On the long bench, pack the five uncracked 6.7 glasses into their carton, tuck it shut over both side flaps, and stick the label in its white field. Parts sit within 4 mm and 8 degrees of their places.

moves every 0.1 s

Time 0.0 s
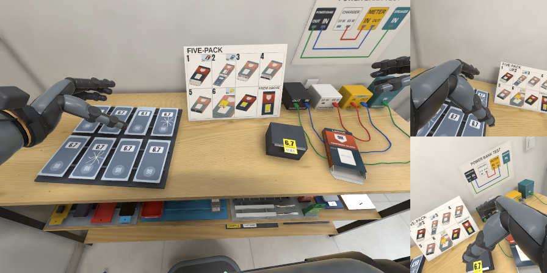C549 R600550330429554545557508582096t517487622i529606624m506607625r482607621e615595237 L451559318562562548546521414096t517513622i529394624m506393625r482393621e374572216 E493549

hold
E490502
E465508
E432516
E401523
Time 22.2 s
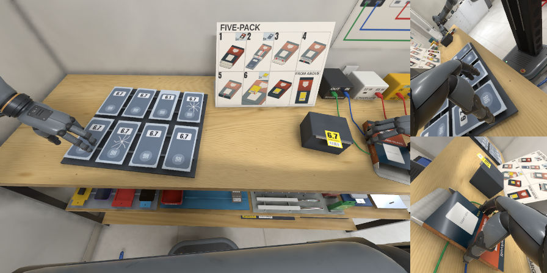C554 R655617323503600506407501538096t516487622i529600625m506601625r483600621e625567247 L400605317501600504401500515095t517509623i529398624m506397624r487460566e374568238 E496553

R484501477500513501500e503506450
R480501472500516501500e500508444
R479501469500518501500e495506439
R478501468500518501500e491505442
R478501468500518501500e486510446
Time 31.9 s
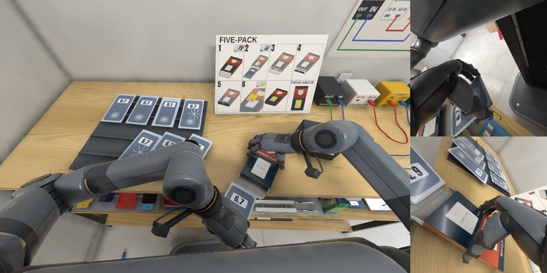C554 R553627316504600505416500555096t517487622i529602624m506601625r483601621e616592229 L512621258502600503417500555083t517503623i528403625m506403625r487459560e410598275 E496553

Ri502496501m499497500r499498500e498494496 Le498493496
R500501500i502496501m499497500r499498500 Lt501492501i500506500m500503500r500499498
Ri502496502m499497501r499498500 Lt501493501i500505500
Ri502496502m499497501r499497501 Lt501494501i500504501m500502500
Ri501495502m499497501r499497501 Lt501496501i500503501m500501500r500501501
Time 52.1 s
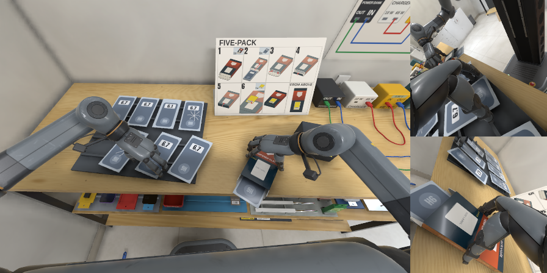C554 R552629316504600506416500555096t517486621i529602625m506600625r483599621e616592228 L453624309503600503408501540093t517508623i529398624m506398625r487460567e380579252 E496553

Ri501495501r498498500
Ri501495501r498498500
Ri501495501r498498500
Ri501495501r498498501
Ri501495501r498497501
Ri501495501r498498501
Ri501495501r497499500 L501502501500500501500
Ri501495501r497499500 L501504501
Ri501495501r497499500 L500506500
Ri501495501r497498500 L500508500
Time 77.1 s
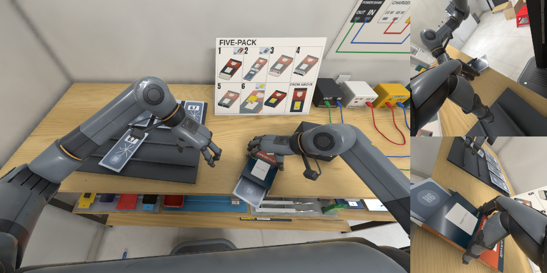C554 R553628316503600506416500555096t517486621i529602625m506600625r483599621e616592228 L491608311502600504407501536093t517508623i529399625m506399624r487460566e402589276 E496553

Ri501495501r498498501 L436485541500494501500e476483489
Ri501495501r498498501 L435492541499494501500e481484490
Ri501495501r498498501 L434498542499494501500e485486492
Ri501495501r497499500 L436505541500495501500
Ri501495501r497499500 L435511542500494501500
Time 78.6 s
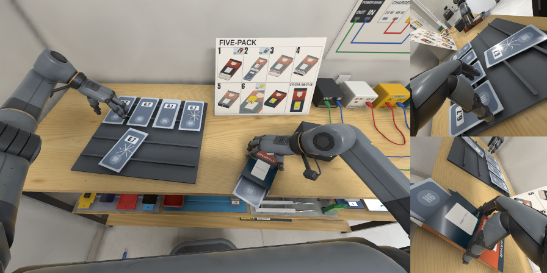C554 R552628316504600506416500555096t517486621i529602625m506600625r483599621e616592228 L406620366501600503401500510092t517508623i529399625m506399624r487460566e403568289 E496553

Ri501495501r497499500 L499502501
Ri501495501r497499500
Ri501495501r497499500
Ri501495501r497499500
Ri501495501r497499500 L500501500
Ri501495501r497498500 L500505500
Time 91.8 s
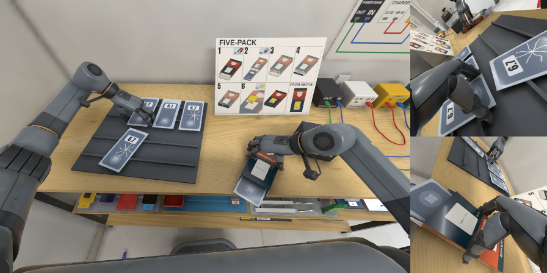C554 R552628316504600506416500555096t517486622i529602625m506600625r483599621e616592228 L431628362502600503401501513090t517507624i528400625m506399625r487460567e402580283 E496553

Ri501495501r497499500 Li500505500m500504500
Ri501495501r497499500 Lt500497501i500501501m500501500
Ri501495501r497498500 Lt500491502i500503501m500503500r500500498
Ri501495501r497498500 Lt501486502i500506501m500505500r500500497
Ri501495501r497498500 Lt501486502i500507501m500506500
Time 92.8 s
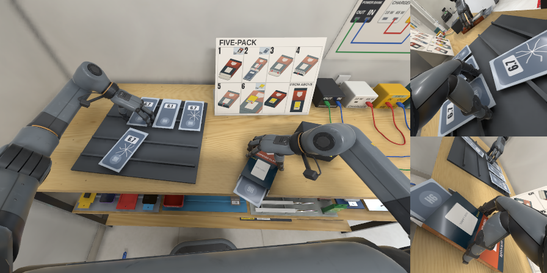C554 R552628316504600506416500555096t517486622i529602625m506600625r483599621e616592228 L431628362502600503401501513083t517503624i528403625m506403625r487460561e402580283 E496553

Ri501495501r497499500 L500497500m500507500r500499497
Ri501495501r497499500 L500486500
Ri501495501r497499500 L502475498e496496500
Ri501495501r497498500 L506469494500501500500r500499499e495497497
Ri501495501r497498500 L514472483500503500500
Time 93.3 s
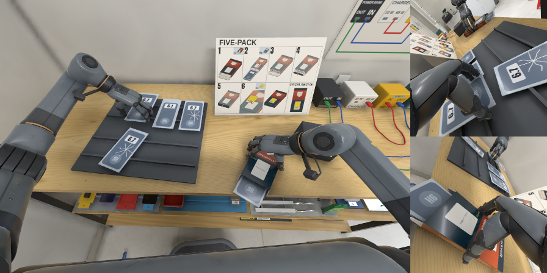C554 R553628316504600506416500555096t517486622i529602625m506600625r483599621e616592228 L433619361502600503401501513083t517503624i528403625m506403625r487459558e401579282 E496553

Ri501495501r498498500 L527482467500505500500
Ri501495501r498498500 L537492453500506500500
Ri501495501r498498501 L541496448499506500500
Ri501495501r498498501 L544497446499507499500
Ri501495501r498498501 L544497446499507499500
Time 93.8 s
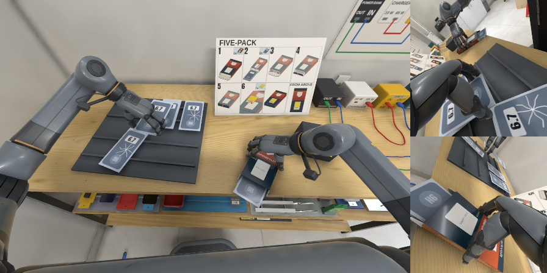C554 R553629316504600506416500555096t517486622i529602625m506600625r483599621e616592228 L451613337501600504403500524083t517503624i528403625m506403625r487458557e393585270 E496553

Ri501495501r497499500 L544498446499507499500e497514483
Ri501495501r497499500 L544500446499507500500e501514487
Ri501495501r497499500 L545501446499507500500e503514490
Ri501495501r497499500 L544503447499507499500
Ri501495501r497498500 L544506446499507499500
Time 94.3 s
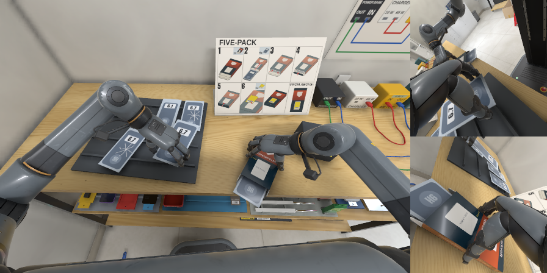C554 R552628316504600506416500555096t517486622i529602625m506600625r483599621e616592228 L474613307501600503407500536083t517503624i528403625m506403625r487458557e393591263 E496553

Ri501495501r497498500 L545508445499507500500
Ri501495501r497498500 L544508446500507500500
Ri501495501r498498500 L544510446500507499500
Ri501495501r498498501 L544511447499507499500e524520505
Ri501495501r498497501 L544511446499507499500e530521507
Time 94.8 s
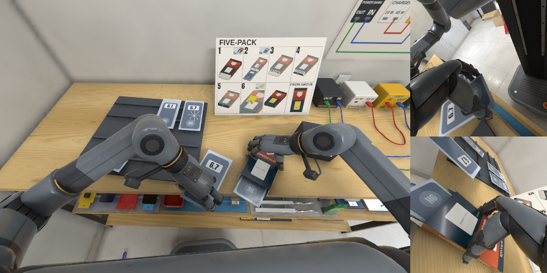C554 R553628316504600506416500555096t517486622i529602625m506600625r483599621e616592228 L498618278501600503412499548083t517503624i528403625m506403625r487458557e401599264 E496553

Ri501495501r498498501 L541511449500507500500e531519507
Ri501495501r497499500 L536512456500506500500e530516506
Ri501495501r497499500 L528514466500504499500
Ri501495501r497499500 L516517481499502499500
Ri501495501r497498500 L507516492499501499500
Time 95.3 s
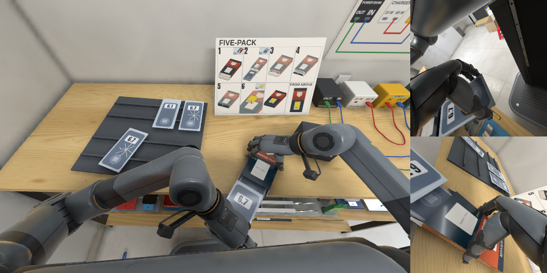C554 R552629316504600506416500555096t517487622i529602625m506600625r483599621e616592228 L514625257501600503417499555083t517503624i528403625m506403625r487458557e414607266 E496553

Ri501495501r497498500 L502509498
Ri501495501r497498500
Ri501495501r498498500 L500501501
Ri501495501r498498500
Ri501495501r498498501 L501501502
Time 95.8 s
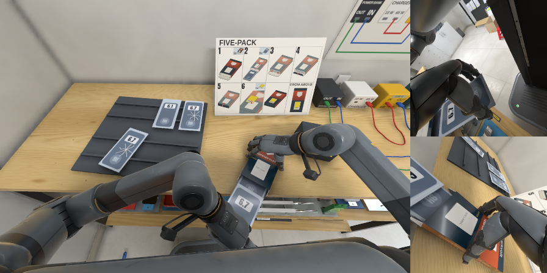C554 R552629316504600506416500555096t517486622i529602625m506600625r483599621e616592228 L514627256502600503417500556083t517503624i528403625m506403625r487458557e414608265 E496553

Ri501495501r498497501 L504504506501499499500
Ri501495501r498498501 L508506513502499498500
Ri501495501r497499500 L514504522
Ri501495501r497499500 L519501529
Ri501495501r497499500 L521499532
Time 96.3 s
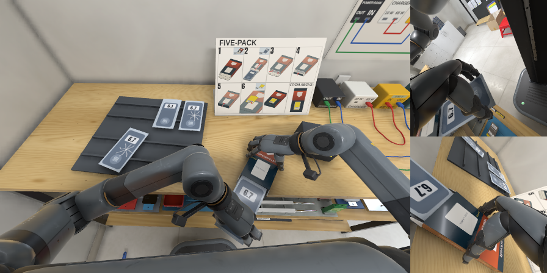C554 R553629316504600506416500555096t517486622i529602625m506600625r483599621e616592228 L520629265503600504416501555083t517503624i528403625m506403625r487458557e419608269 E496553

Ri501495501r497498500 L521500531
Ri501495501r497498500 L520500531
Ri501495501r497498500 L519500530
Rt502514504i501495501r498498500 L518501527
Ri501495501r498498501 L516502523
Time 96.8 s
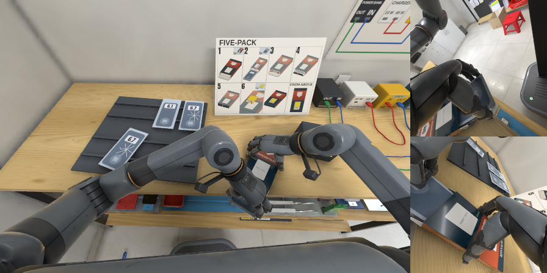C554 R552629316504600506416500555096t517486622i529602625m506600625r483599621e616592228 L531629281503600504416501555083t517503624i528403625m506403625r487458557e430606277 E496553

Ri501495501r498498501 L512502518
Ri501495501r498498501 L508502513
Ri501495501r497499500 L504501507
Ri501495501r497499500
Rt501514504i501495501r497499500
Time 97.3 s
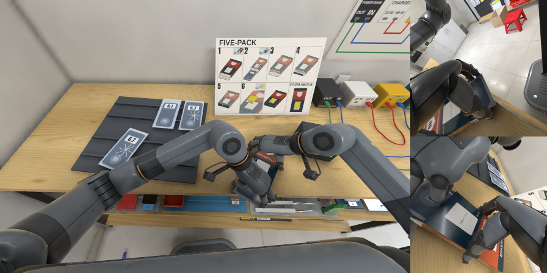C554 R552628316504600506416500555096t517486622i529602625m506600625r483599621e616592228 L535630287504600504416501555083t517503624i528403625m506403625r487458557e434604280 E496553

Ri501495501r497499500
Ri501495501r497499500
Ri501495501r497498500 Lt501489502i500506501m500505501r500499499
Ri501495501r497498500 Lt500496500i500502500m500502500
Ri501495501r498498500 Lt500501500i500499500m500499500r500501500
Ri501495501r498498500 Li500499500r500501501
Ri501495501r498498501 Lt500501500i500498500m500498500
Ri501495501r498498501
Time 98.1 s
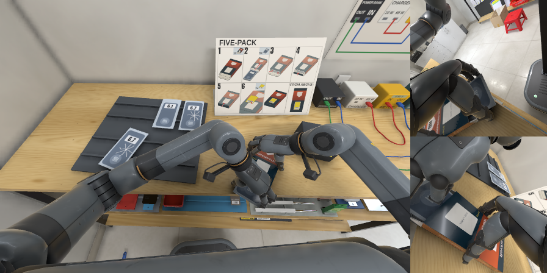C554 R552629316504600506416500555096t517486622i529602625m506600625r483599621e616592228 L535630287504600504416501555088t516505623i528401625m506401625r487458557e434604279 E496553

Ri501495501r498498501
Ri501495501r497499500 Li500501500
Ri501495501r497499500
Ri501495501r497499500 L500492499
Ri501495501r497499500 L498482498
Ri501495501r497499500 L499482501505500497500
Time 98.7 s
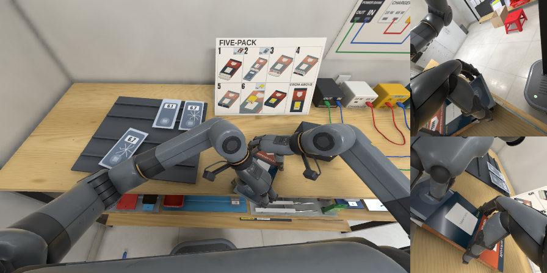C554 R552629316504600506416500555096t517486622i529602625m506600625r483599621e616592228 L534626286504600505416501555088t516505623i528401625m506400625r487458557e434603280 E496553

Ri501495501r497498500 L500489505511500493500
Ri501495501r497498500 L501495508515501491500t500501500r500501503
Ri501495501r498498500 L501497509516501490500i500499500r500501505
Ri501495501r498498500 L502498510517500489500r500502506
Ri501495501r498498501 L502498510517500489500r500501506
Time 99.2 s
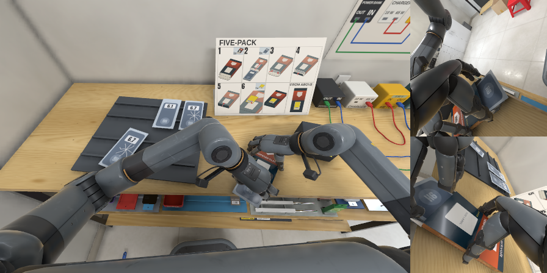C554 R552629316504600506416500555096t517486622i529602625m506600625r483599621e616592228 L535623291520593530417500555089t516506623i528401625m506400625r487460562e427604278 E496553

Ri501495501r498497501 L502498510516500490500r500500504
Ri501495501r498498501 L501498509514500491500
Ri501495501r497499500 L501499507511501493500r500500501
Ri501495501r497499500 L501500505508501495500r500500501
Ri501495501r497499500 L501500503504500497500
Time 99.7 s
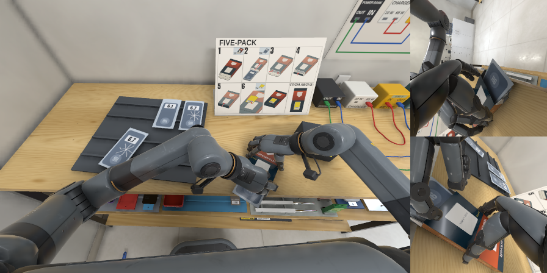C554 R553629316504600506416500555096t517486622i529602625m506600625r483599621e616592228 L537621296534580550417500556089t516506623i528400625m506400625r487460566e421606273 E496553

Ri501495501r497498500
Ri501495501r497498500
Ri501495501r497498500 L500500500
Ri501495501r498498500
Ri501495501r498498500
Ri501495501r498498501 Lt499494500i500504500m500507500r500503499
Ri501495501r498497501 Lt499485501i499507501
Ri501495501r498498501 Lt499485501i499507501m500503501
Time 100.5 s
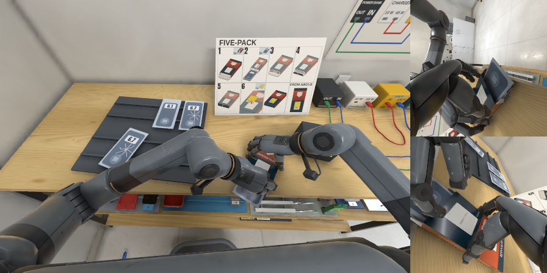C554 R552628316504600506416500555096t517486622i529602625m506600625r483599621e616592228 L537621296534579551417500556074t515497624i528405625m506406625r487462566e420606272 E496553

Ri501495501r497499500 Lt500486501i499507501m500507500r500503499
Ri501495501r497499500 Lt501489500i499507501
Ri501495501r497499500 Lt501492500i499507501m500507500r500502500
Ri501495501r497498500 Lt501495499i499507500m500507499r500501501
Ri501495501r497498500 Lt501496499i499507500m500507499r500501501
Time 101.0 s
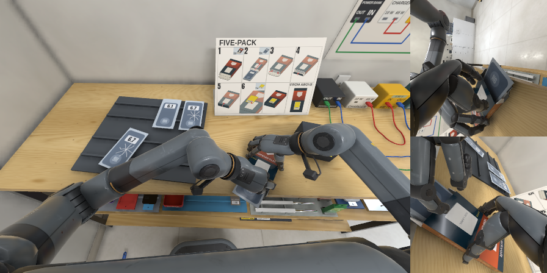C554 R552629316504600506416500555096t517486622i529602625m506600625r483599621e616592228 L537621296534579551417500556050t516482624i527416626m506416624r487465566e420606272 E496553

Ri501495501r498498500 Lt500497499i499507500m500507499r500501501
Ri501495501r498498500 Lt500498500i499506500m500506499r500501501
Ri501495501r498498501 Lm500506499r500501501
Ri501495501r498497501 Lm500506498r500501501
Ri501495501r498498501 Lm500506499
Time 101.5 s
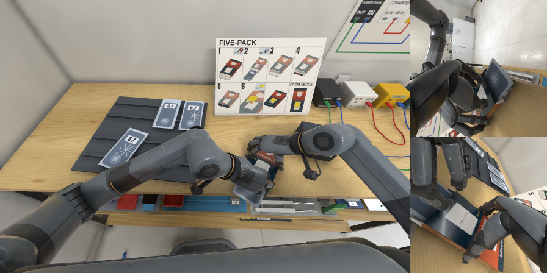C554 R552628316504600506416500555096t517486622i529602625m506600625r483599621e616592228 L537621296534579551417500556039t517480624i526423626m506425622r488467568e420606272 E496553

Ri501495501r497499500 L500501501500499500500i500501499m500506498
Ri501495501r497499500 L500501502501497500500m500506498
Ri501495501r497499500 L501501504501495499500i500501500m500506498
Ri501495501r497498500 L501502505501494498500i500502500m500506498
Ri501495501r497498500 L501502504500494498500m500506498
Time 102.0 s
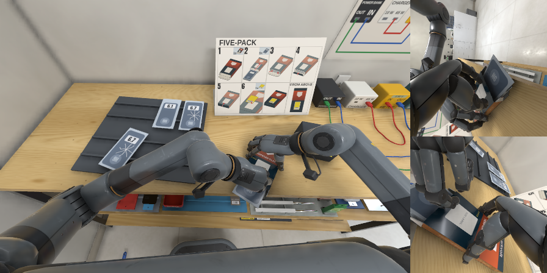C554 R552629316504600506416500555096t517486622i529602625m506600625r483599621e616592228 L537622298532578554413501549033t517480624i526425626m506435619r488467568e420607271 E496553

Ri501495501r498498500 L501502504501495499500m500506498
Ri501495501r498498500 L501502504501495499500i500501499m500506497
Ri501495501r498498501 L501502504500495499500m500506497
Ri501495501r498498501 L500501504500495499500m500505497
Ri501495501r498498501 L500501502m500505497
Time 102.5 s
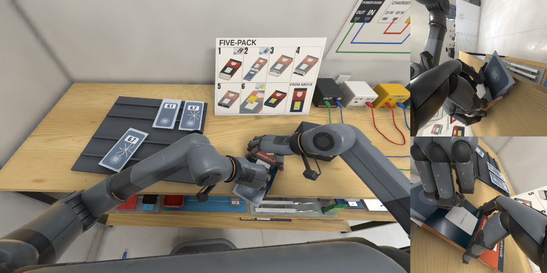C554 R552628316504600506416500555096t517486622i529602625m506600625r483599621e616592228 L537623300528577557409502541028t517480624i526427625m506444615r488467568e421609269 E496553

Ri501495501r497499500 Lm500505497
Ri501495501r497499500 Lm500505497
Ri501495501r497499500 Lm500505496
Ri501495501r497499500 Lm500505496
Ri501495501r497499500 L500501501m500505496
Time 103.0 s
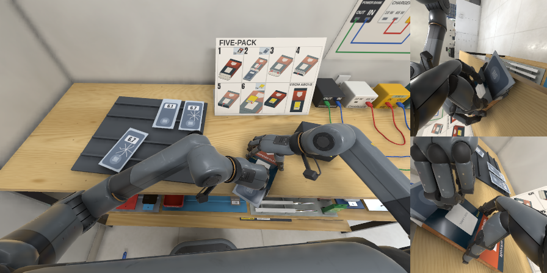C554 R552628316504600506416500555096t517486622i529602625m506600625r483599621e616592228 L537623300528577557409503541024t517480624i526427625m506452609r488467568e421609268 E496553

Ri501495501r497498500 Lm500504496
Ri501495501r497498500 L500501500m500504496
Ri501495501r498498500 L500501500m500504496
Ri501495501r498498500 Lm500504496
Ri501495501r498498501 Li500500501m500504496
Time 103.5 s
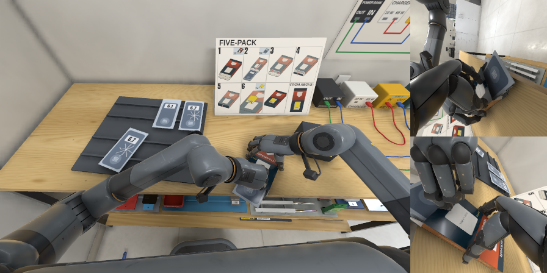C554 R552629316504600506416500555096t517486622i529602625m506600625r483599621e616592228 L537623300528577557409503541021t517480624i526427624m506458603r488467568e421609268 E496553

Ri501495501r498498501 L500500499m500504496
Ri501495501r498498501 L501499495500498499500m500504496
Ri501495501r497499500 L499498488m500503496
Ri501495501r497499500 L492499477500499499500i500498500m500503496
Ri501495501r497499500 L485501469m500503496
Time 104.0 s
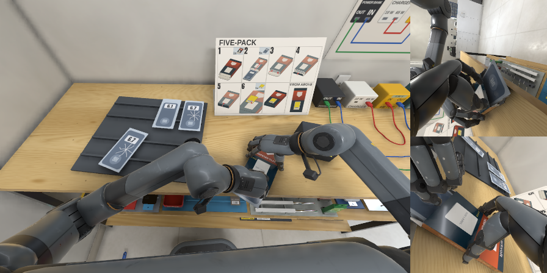C554 R552629316503600506416500555096t517486622i529602625m506600625r483599621e616592228 L535623293528577558408504539019t517480624i526426625m506464597r488467568e419611264 E496553

Ri501495501r497499500 L482504465i500500499m500503496
Ri501495501r497499500 L483507467m500503495
Ri501495501r497498500 L487511476m500503496
Ri501495501r497498500 L492513485m500503495
Ri501495501r498498500 L497513493m500502495e493499494
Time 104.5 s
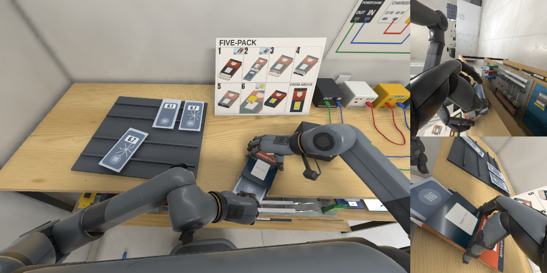C554 R553628316504600506416500555096t517486622i529602625m506600625r483599621e616592228 L528627279528576558408504539016t517480624i526427624m506468590r488467568e410612252 E496553

Ri501495501r498498500 L500510499m500502496
Ri501495501r498498501 L502506504m500501496
Ri501495501r498497501 L504502507
Ri501495501r498498501 L506500510m500500498
Ri501495501r497499500 L508500512m500500498
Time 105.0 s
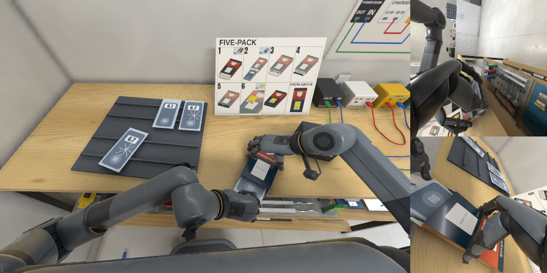C554 R553628316504600506416500555096t517486622i529602625m506600625r483599621e616592228 L530629282528577558408504539015t517480624i526427624m506469585r488467568e411612253 E496553

Ri501495501r497499500 L510500514
Ri501495501r497499500 L510500515m500499498
Ri501495501r497498500 L510500516m500499498
Ri501495501r497498500 L511500516
Ri501495501r497498500 L510501518m500499498
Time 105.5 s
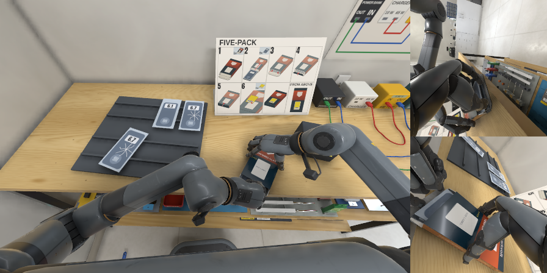C554 R553628316504600506416500555096t516486622i529602625m506600625r483599621e616592228 L536629290528577558408504539015t517480624i526428624m506468582r488467568e417613259 E496553

Ri501495501r498498500 L509501515
Ri501495501r498498501 L507501511m500499498
Ri501495501r498497501 L505501508m500499498e505498507
Ri501495501r498498501 L503501506e502498506
Rt503514504i501495501r497499500 L502501504m500499498
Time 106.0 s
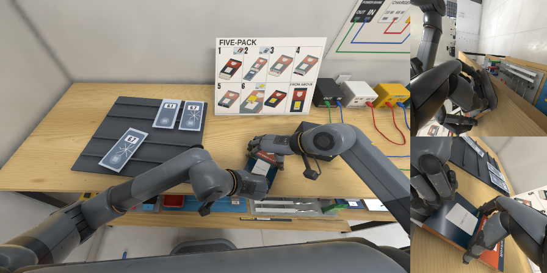C554 R553628316504600506416500555096t516486622i529602625m506600625r483599621e616592228 L538629295528577558408504539016t517480624i526428624m506467579r488467568e421612263 E496553

Ri501495501r497499500 Lm500499498
Ri501495501r497499500 L500501501
Ri501495501r497498500 Lm500499498
Ri501495501r497498500
Ri501495501r497498500 L500501499498499501500m500499498
Ri501495501r498498500 L498499495494499501500m500499498
Ri501495501r498498501 L499499488491500501500
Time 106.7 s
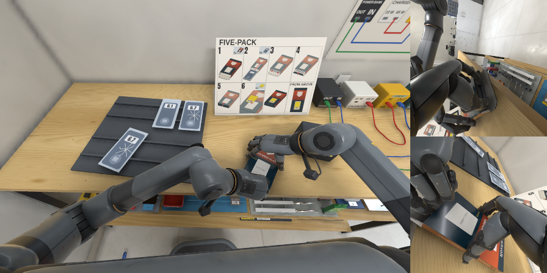C554 R552628316504600506416500555096t517486622i529602625m506600625r483599621e616592228 L538629293527580553408506538017t517480624i526427624m506465574r488467568e421612263 E496553

Ri501495501r498497501 L503498480494500500500m500499498
Ri501495501r498498501 L509498478
Ri501495501r497499500 L514499483
Ri501495501r497499500 L517500491
Ri501495501r497499500 L515501501
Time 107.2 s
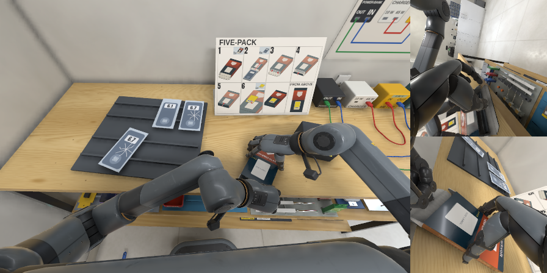C554 R552628316504600506416500555096t517487622i529602625m506600625r483599621e616592228 L544629285527582551408507538018t517480624i526427624m506464573r488467568e427615261 E496553

Ri501495501r497498500 L511500507
Ri501495501r497498500 L506500510e505496509
Ri501495501r497498500 L501500510
Ri501495501r498498500 L494500508
Ri501495501r498498500 L490500507
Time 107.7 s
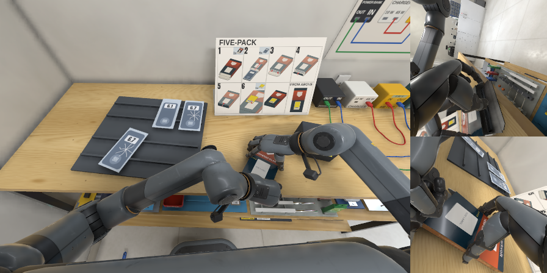C554 R552628316504600506416500555096t517487622i529602625m506600625r483599621e616592228 L545629289527582551408507538019t517480624i526426625m506464573r488467568e428614264 E496553

Rt501514504i501495501r498498501 L491500507
Ri501495501r498497501 L493500508i500501500
Ri501495501r498498501 L494501509
Rt502514504i501495501r497499500 L496501509i500503500
Ri501495501r497499500 L498502510i500503500
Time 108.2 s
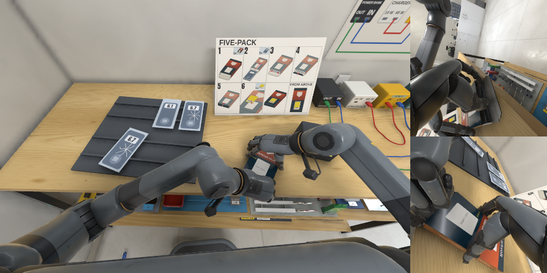C554 R553628316504600506416500555096t516487622i529602625m506600625r483600621e616592229 L542629292528582550408507539022t517480624i527420625m506464573r488467568e425613264 E496553

Ri501495501r497499500 L499502510
Ri501495501r497498500
Rt504513503i501495501r497497501 L497502505500501499500
Ri501495501r497497501 L490501499499507496500
Rt504512503i501494501r497497501 L482499494498509494500i500504500
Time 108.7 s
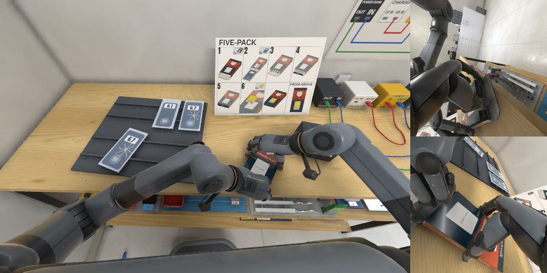C554 R552628316503600506417499555096t519489622i529604624m506601625r483599621e615592228 L539629292535582546412512545023t517480624i527417625m506464573r488467568e422612264 E496553

Rt500512503i501494501r497499500 L476498494
Rt498512503i501493502r497499500 L475499499
Rt498512503i501494501r497499500 L480500506
Ri501494501r498499500 L488501512
Ri501494501r498499500 L497501514e498495507
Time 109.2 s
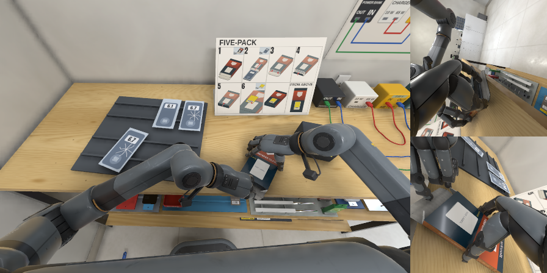C554 R552628316503600506417499555096t518488622i529603624m506600625r483599621e616592228 L530628294538581545413514547021t517480624i526421625m506464573r488467568e411609261 E496553

Ri501494501r498499500 L503500513
Rt498513503i501494501r498499500 L507500510500501500500
Ri501494501r498499500 L509500506
Ri501494501r498498500 L510500500
Ri501494501r498498500 L510500495
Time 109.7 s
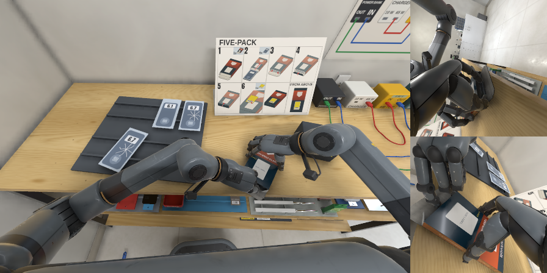C554 R553628316503600506417500555096t516487622i529602625m506600625r483599621e616592228 L533628297538581545413514548022t517481624i526421625m506464573r488467568e414608265 E496553

Ri501495501r498498500 L509500494t500498499
Ri501495501r498498500 L510500495t500496499
Rt502513504i501496501r498498500 L509500497
Ri501496501r498498501 L508500499t500492499
Rt503515504i501497500r497498501 L507500501t500489499
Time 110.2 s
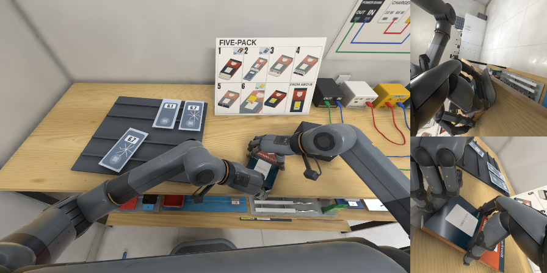C554 R553628316504600506416500555096t514485621i528600625m506599625r483598621e616592228 L537628295537581545413514548026t517485624i526421625m506464573r488467568e418610265 E496553

Ri501498500r497498500 L505501502t499487499
Rt505514504i501499500r497499500 L504501502t498487499
Ri501499500r498499500 L503500499t498490499
Ri501499500r498498500 L501500490
Rt504511504m500501500r498499500 L499500485t499491499
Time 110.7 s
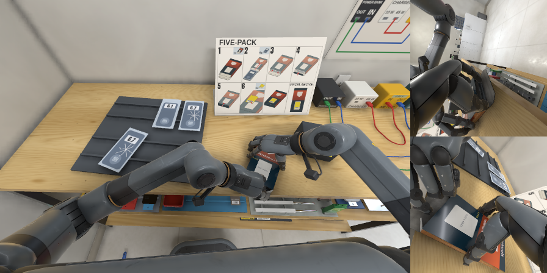C554 R553629316504600506416500554096t515484621i528600626m506599625r483599621e616592228 L537629293537581545413513547025t515484624i526421625m506464573r488467568e418610265 E496553

Rt504511504r498498500 L499499489
Rr498498501
Rr498498501
Rr498498501
Rr498499500 L500500500t500499500
